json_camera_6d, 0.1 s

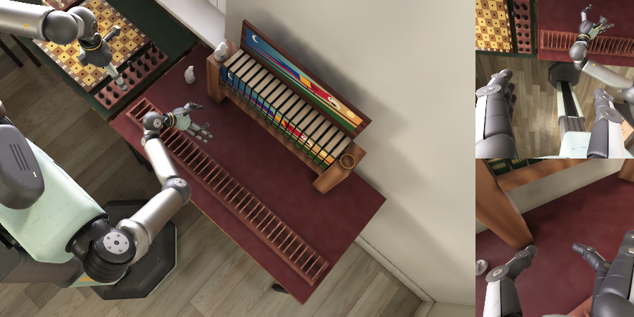R -144 -176 1565, 76 -15 63, 35 92 -20, 58, tips 0 -39 145, 23 103 129, 0 37 147, -23 103 129. L -406 -268 1158, -6 30 95, 74 65 -16, 126, tips 0 76 145, 23 -74 147, 0 -74 147, -23 -74 147. Base. Camera 1552, 6 -30 -95
{"right": {"position": [-0.144, -0.176, 1.565], "rotation": [0.542, -0.371, -0.754, 0.349, 0.916, -0.200], "gripper": 0.058, "thumb": [0.000, -0.039, 0.145], "index": [0.023, 0.103, 0.129], "middle": [0.000, 0.037, 0.147], "ring": [-0.023, 0.103, 0.129]}, "left": {"position": [-0.406, -0.268, 1.158], "rotation": [0.668, -0.696, 0.263, 0.742, 0.651, -0.160], "gripper": 0.126, "thumb": [0.000, 0.076, 0.145], "index": [0.023, -0.074, 0.147], "middle": [0.000, -0.074, 0.147], "ring": [-0.023, -0.074, 0.147]}, "base": [0.000, 0.000, 0.000]}

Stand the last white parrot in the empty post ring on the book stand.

{"right": {"position": [-0.145, -0.176, 1.565], "rotation": [0.543, -0.370, -0.754, 0.348, 0.916, -0.199], "gripper": 0.057, "thumb": [0.000, -0.038, 0.145], "index": [0.023, 0.103, 0.129], "middle": [0.000, 0.036, 0.146], "ring": [-0.023, 0.103, 0.129]}, "left": {"position": [-0.407, -0.269, 1.158], "rotation": [0.668, -0.696, 0.263, 0.742, 0.651, -0.161], "gripper": 0.126, "thumb": [0.000, 0.076, 0.145], "index": [0.023, -0.074, 0.147], "middle": [0.000, -0.074, 0.147], "ring": [-0.023, -0.074, 0.147]}, "base": [0.008, 0.057, 0.001]}
